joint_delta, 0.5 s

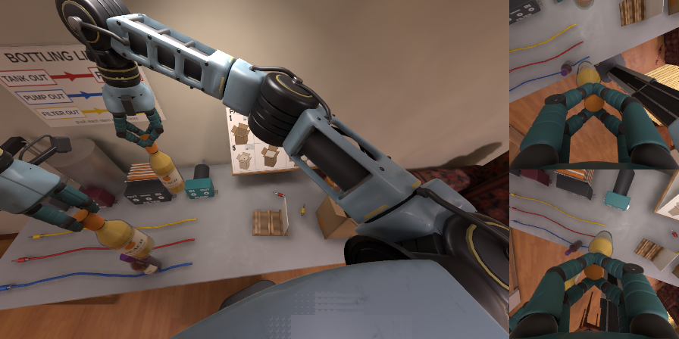R joints 97 -9 -68 47 -93 102 -34, 525 95 555, 0 17 -98, 2 -98 -17, 0, tips 19 -4 130, 19 5 131, -19 5 129, -19 -5 129. L joints 89 65 -67 120 -69 106 -69, 373 224 526, -11 -13 -99, -62 -76 17, 0, tips 19 3 130, 19 -6 132, -19 -5 130, -19 5 130. Torso joints 922. Base. Head -23 52. Camera 128 -24 835, 57 -25 -79, -39 -92 1

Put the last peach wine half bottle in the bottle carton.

R501501501501501501500500t499524484i500463470m500467474r500533474 L502499501498501502501500t499475483i500539468m500535472r500465472 B428365501
